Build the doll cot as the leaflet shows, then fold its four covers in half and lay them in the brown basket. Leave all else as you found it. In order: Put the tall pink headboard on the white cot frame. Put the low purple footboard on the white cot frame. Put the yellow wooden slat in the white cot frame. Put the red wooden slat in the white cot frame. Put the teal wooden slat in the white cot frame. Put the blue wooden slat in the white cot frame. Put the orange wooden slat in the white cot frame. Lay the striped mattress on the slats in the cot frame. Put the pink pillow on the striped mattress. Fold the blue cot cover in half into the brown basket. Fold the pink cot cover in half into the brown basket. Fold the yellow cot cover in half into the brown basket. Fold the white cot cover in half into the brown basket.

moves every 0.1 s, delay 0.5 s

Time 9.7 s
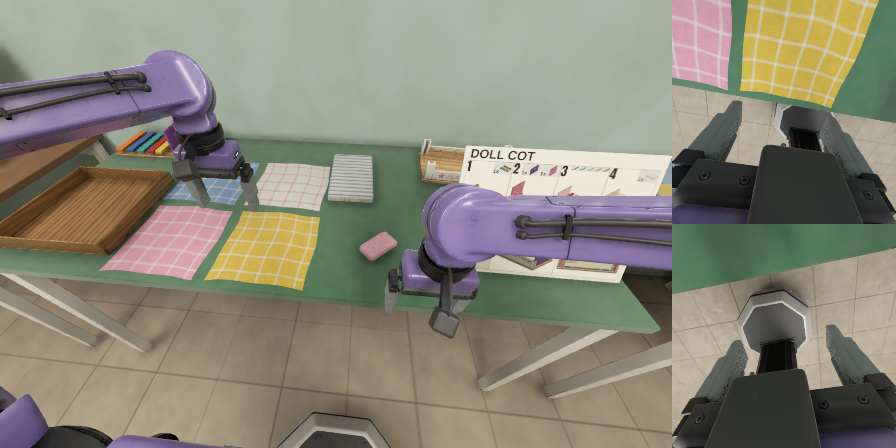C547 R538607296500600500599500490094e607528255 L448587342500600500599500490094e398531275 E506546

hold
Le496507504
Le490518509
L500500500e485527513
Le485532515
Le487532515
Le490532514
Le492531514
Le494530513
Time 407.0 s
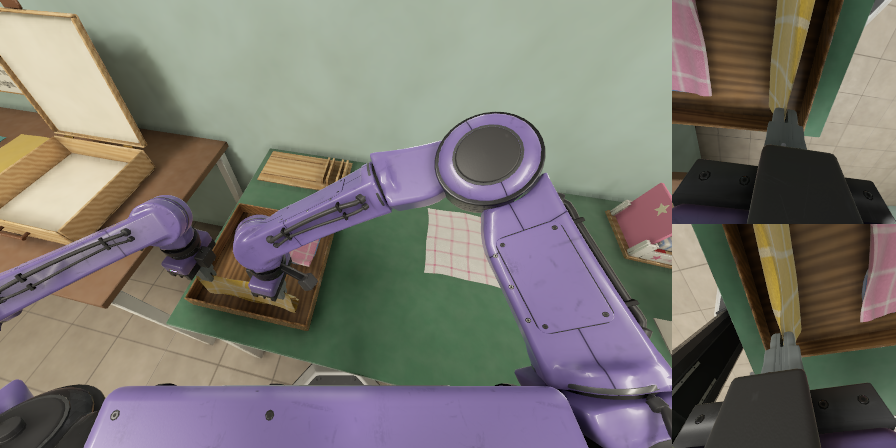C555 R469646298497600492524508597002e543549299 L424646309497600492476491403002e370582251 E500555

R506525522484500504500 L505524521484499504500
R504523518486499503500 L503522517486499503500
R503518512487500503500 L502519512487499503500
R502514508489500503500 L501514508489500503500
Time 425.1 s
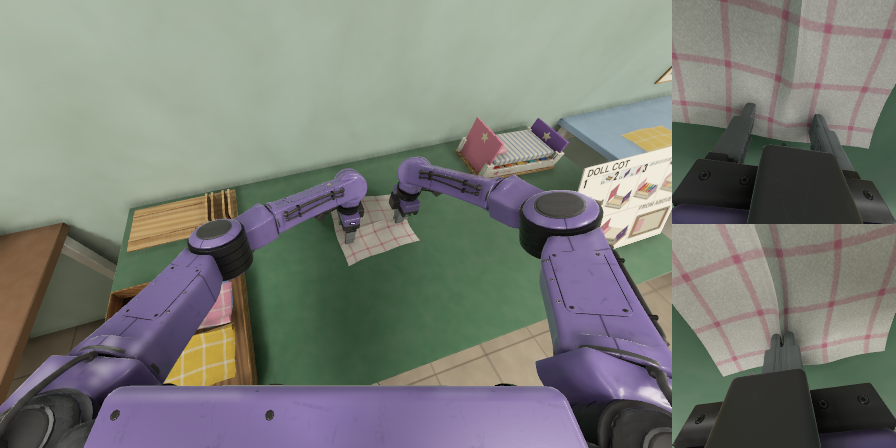C555 R555672370500600500476500597002e589582302 L510672358499600500524501403065e451599302 E500555

hold
L499503501500500500497
hold
L499503502500499501497
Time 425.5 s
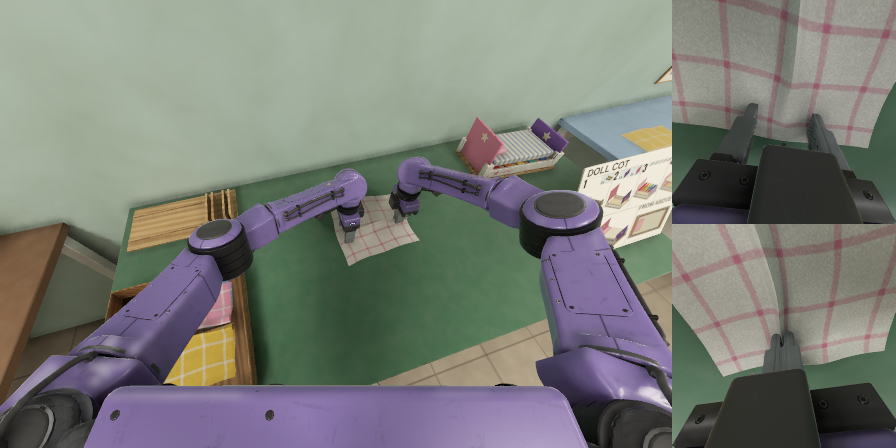C555 R555672370500600500476500597002e588582302 L511672357499600500524500403060e451599302 E500555

hold
L499503502501500500497
hold
L499503502500500500497
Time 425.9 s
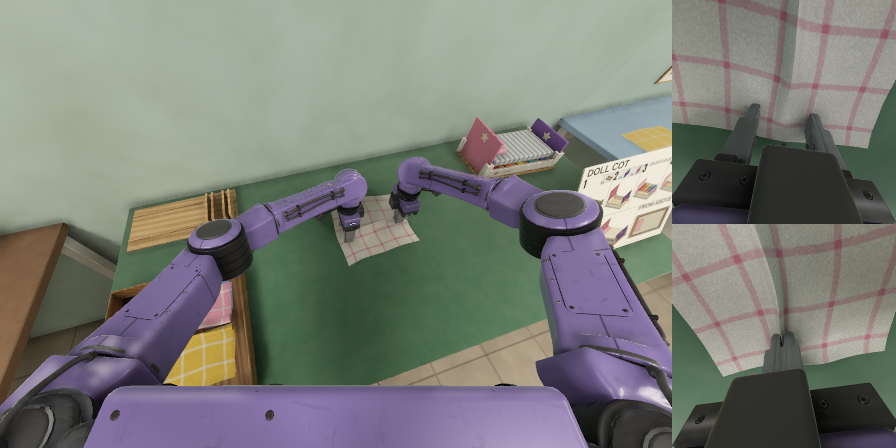C555 R555672370500600500476500597002e588582302 L511672357499600500524500403055e451599302 E500555

hold
L499503502500500501497
hold
L499503502501500500497
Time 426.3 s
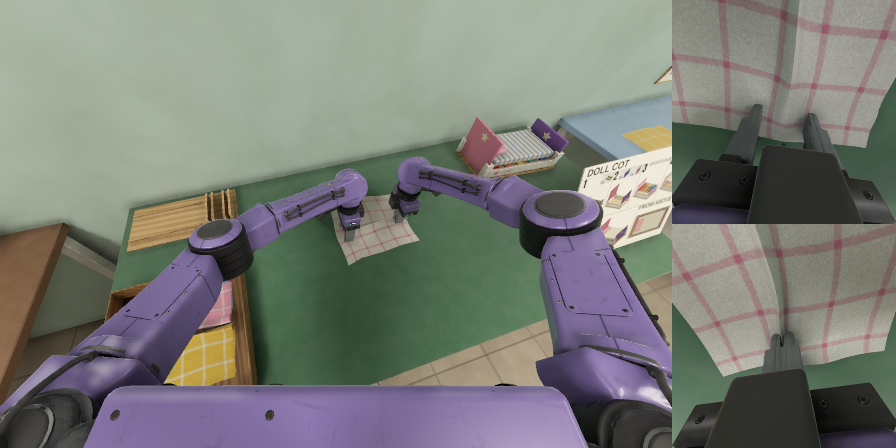C555 R555672370500600500476500597002e588582302 L511672357499600500524500403049e451599302 E500555

hold
L499503502500499500497
hold
L499503502500499501497
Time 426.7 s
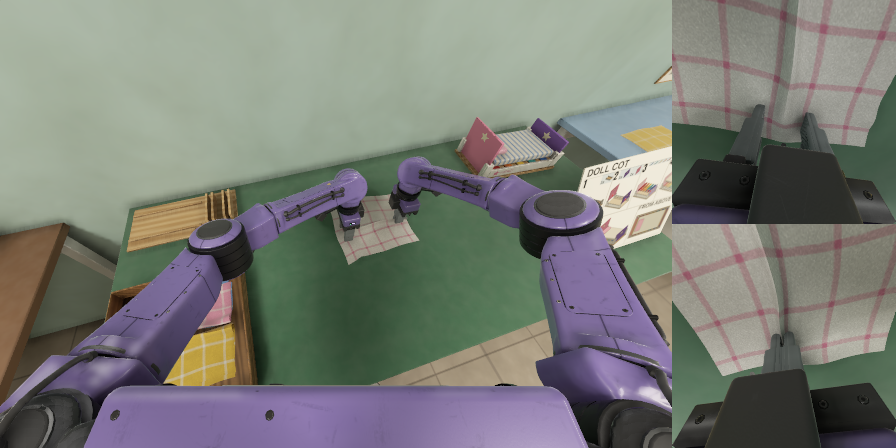C555 R555672370500600500476500597002e588582302 L511672357499600500524500403044e451599302 E500555

hold
L499503502501500500497
hold
L499503502500500500497
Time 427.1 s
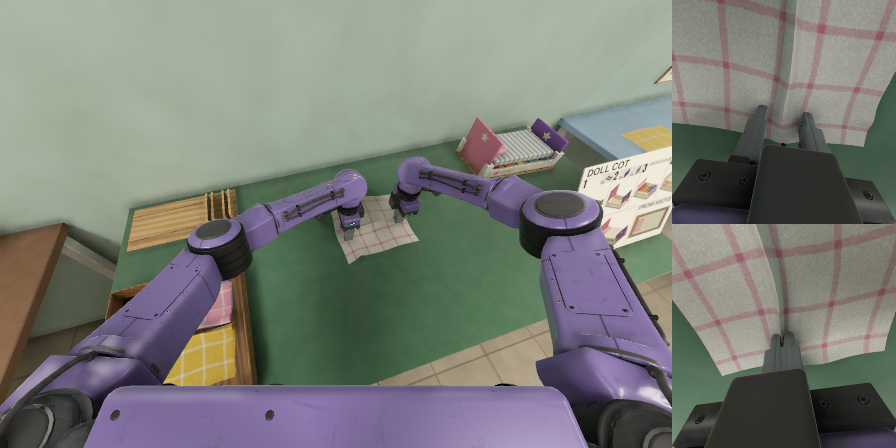C555 R555672370500600500476500597002e588582302 L511672357499600500524501403039e451599302 E500555

hold
L499503503500500500497
hold
L499503502500500500497
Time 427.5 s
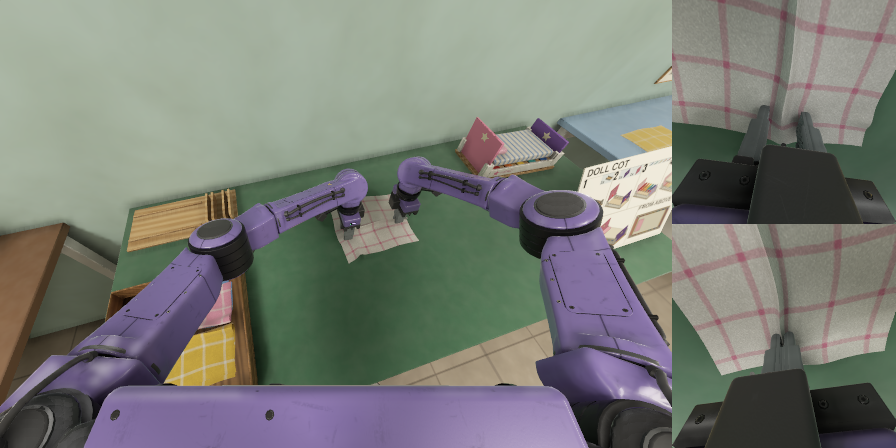C555 R555672370500600500476500597002e588582302 L511672357499600500524500403034e451599302 E500555

hold
L499503502500499501497
hold
L499503502501500500497
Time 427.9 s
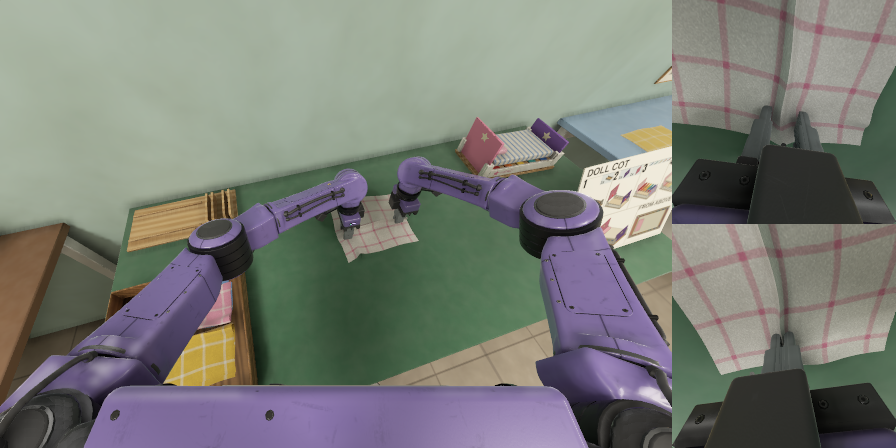C555 R555672370500600500476500597002e588582302 L511672357499600500524500403029e451599302 E500555

L499503502501500500500
L499503502500500500497
hold
L499503502500500500497
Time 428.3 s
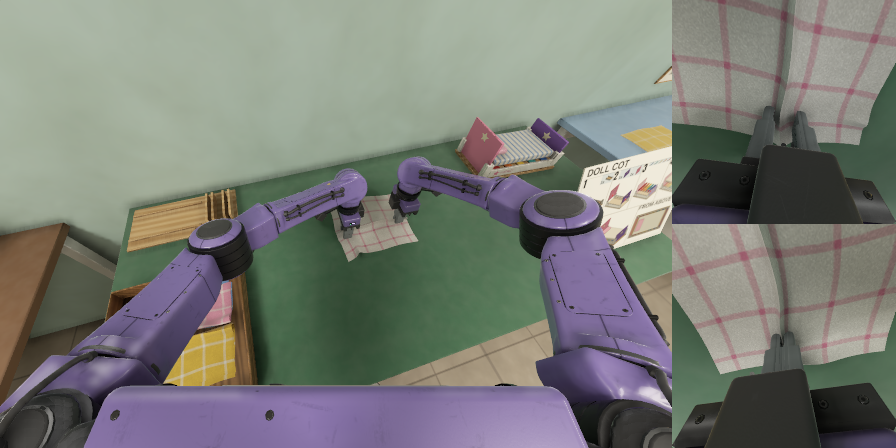C555 R555672370500600500476500597002e588582302 L511672357499600500524500403024e451599302 E500555

hold
L499503502500500500497
hold
L499503502500499501497
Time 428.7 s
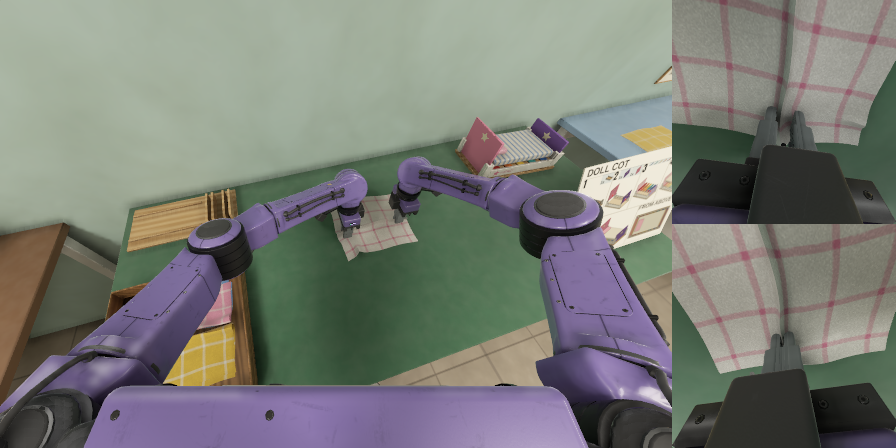C555 R555672370500600500476500597002e588582302 L511672357499600500524501403019e451599302 E500555

hold
L499503501500500500497
L499503502500500500500
L499503501500500500497
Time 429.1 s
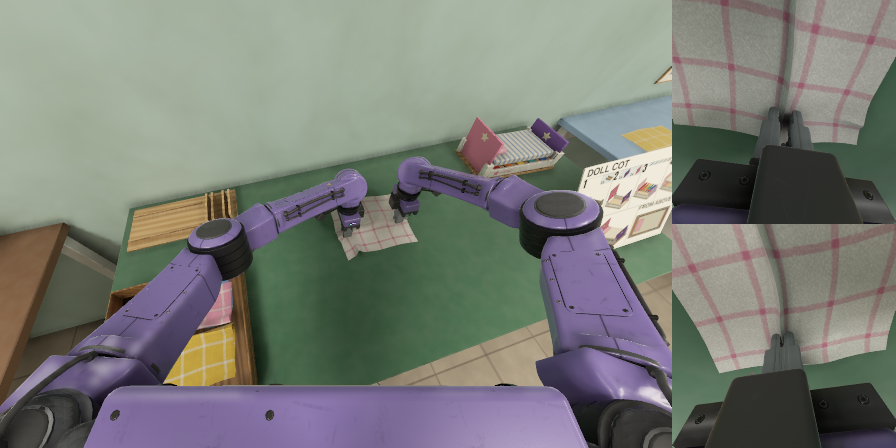C555 R555672370500600500476500597002e588582302 L511672357499600500524500403014e451599302 E500555

hold
hold
hold
R500498501 L499498501500500500497
